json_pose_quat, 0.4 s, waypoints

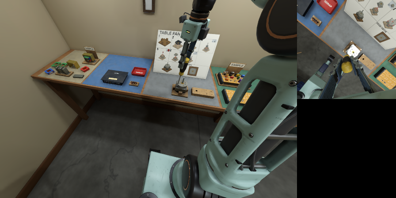R 498 78 231, 1 2 -100, 82 -57 0, 31. Base. Camera -6 152 522, 61 14 -78, 22 -98 0
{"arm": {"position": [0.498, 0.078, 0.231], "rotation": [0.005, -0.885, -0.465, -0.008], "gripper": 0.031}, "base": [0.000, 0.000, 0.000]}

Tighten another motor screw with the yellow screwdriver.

{"arm": {"position": [0.498, 0.077, 0.234], "rotation": [0.007, -0.867, -0.498, -0.004], "gripper": 0.000}}
